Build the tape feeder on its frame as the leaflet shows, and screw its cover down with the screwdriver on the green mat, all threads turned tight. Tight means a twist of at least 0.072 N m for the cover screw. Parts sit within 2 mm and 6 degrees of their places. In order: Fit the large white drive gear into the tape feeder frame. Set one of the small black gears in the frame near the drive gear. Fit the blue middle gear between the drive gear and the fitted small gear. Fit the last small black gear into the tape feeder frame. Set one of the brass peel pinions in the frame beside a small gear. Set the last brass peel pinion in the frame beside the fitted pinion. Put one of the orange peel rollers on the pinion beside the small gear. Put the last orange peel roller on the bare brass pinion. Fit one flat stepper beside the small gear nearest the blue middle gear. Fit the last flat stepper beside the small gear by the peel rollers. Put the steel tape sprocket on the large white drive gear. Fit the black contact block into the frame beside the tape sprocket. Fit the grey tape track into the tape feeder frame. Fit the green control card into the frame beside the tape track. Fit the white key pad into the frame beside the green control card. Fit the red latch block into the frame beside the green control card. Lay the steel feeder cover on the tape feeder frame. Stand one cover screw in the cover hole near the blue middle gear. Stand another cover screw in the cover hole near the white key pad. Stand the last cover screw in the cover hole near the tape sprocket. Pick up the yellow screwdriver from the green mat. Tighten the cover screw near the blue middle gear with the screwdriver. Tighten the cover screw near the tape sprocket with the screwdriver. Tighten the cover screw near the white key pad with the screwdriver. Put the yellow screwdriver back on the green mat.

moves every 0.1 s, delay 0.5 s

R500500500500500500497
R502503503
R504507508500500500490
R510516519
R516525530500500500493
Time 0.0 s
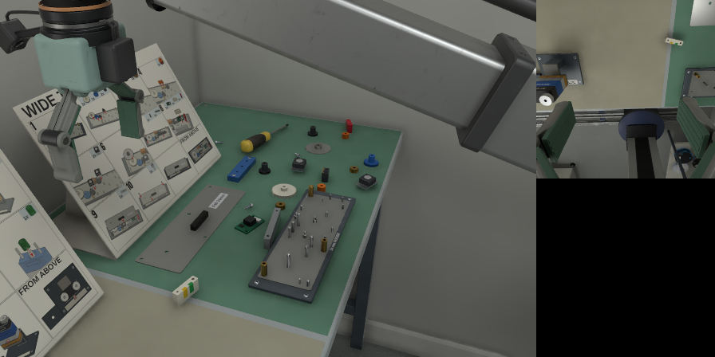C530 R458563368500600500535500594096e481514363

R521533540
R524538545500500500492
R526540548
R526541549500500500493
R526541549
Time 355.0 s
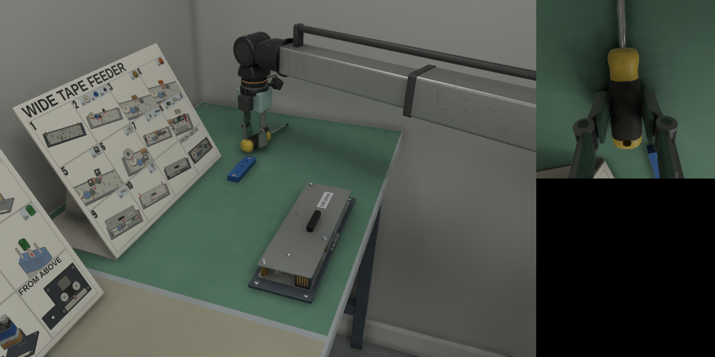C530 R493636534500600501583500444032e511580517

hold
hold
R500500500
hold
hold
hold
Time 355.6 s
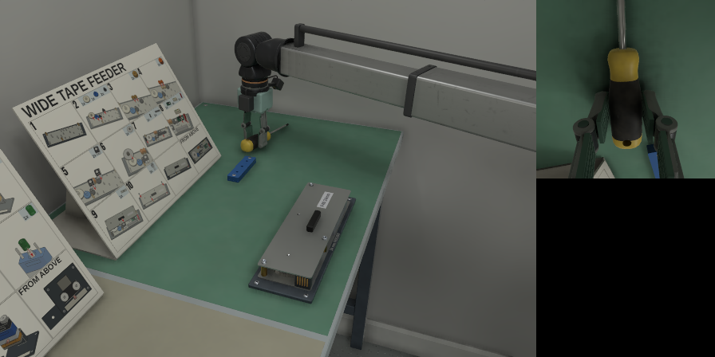C530 R493636534500600500583501444032e512579517

R500500500500500500516
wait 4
R500499500
R499496499
R499487499
R500477499
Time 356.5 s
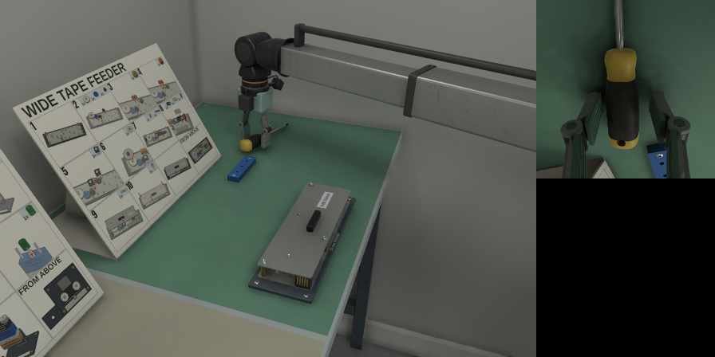C530 R493636534500600500583501444048e512579517

R503467497
R507461494
R513457488
R519455483499500499500
R523453479
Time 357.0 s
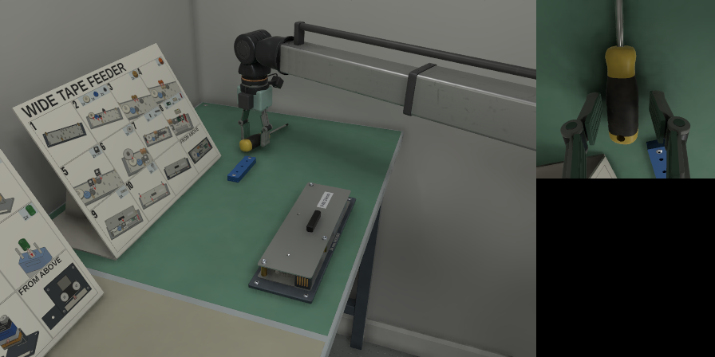C530 R493634534500600500583501444048e512578517

R525452477
R525453477500500500500
R524457478
R520465482
R514476487
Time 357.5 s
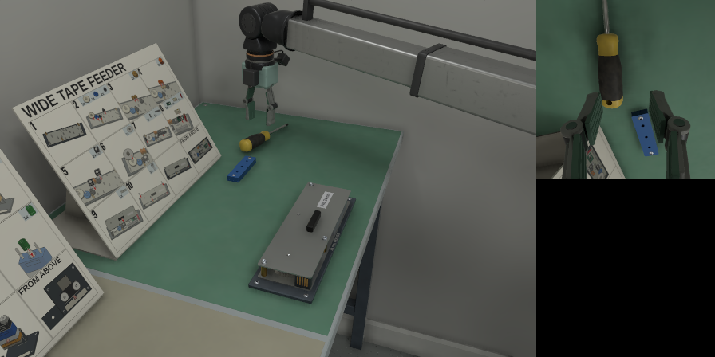C530 R498618530500600500583500444048e515564514

R507486493
R503494497
hold
hold
hold
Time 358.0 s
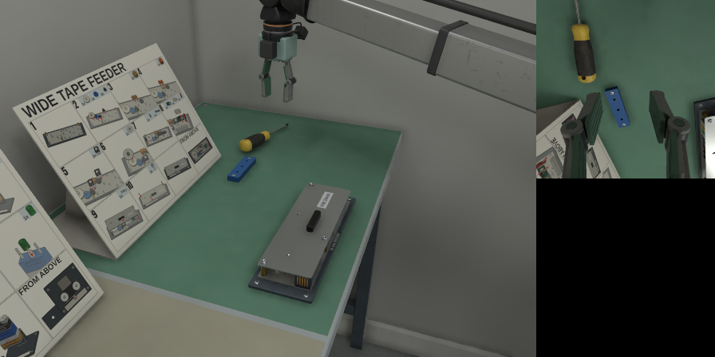C530 R508599521500600500583500444048e526546504

hold
R500501500
R500501501
hold
hold
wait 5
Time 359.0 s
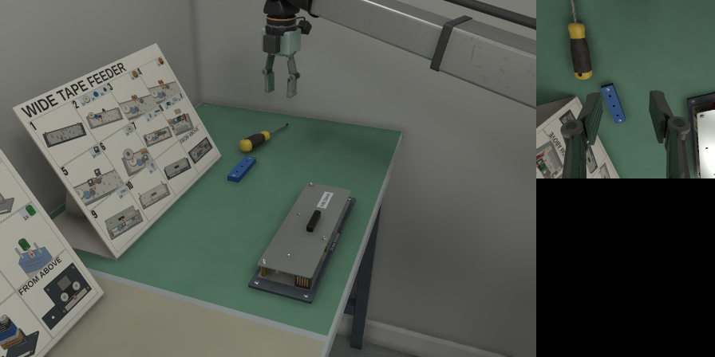C530 R508598520500600500583500444048e527545504

hold
hold
hold
hold
hold
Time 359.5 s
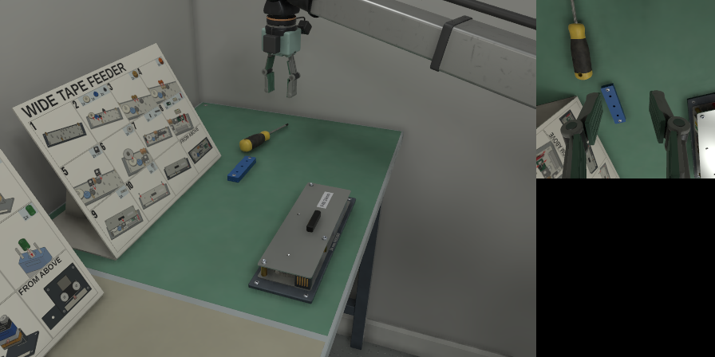C530 R508598520500600500583500444048e527545504

hold
hold
hold
hold
hold
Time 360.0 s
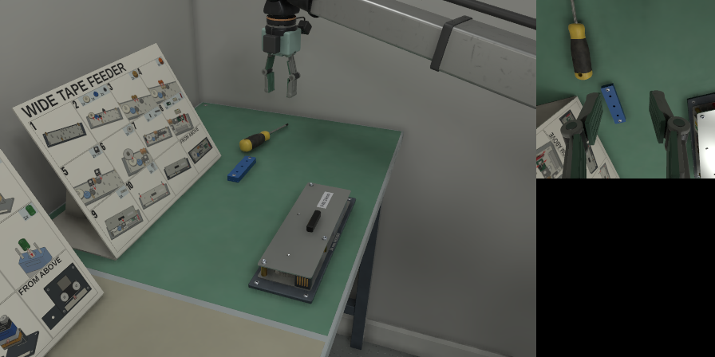C530 R508598520500600500583500444048e527545504

done
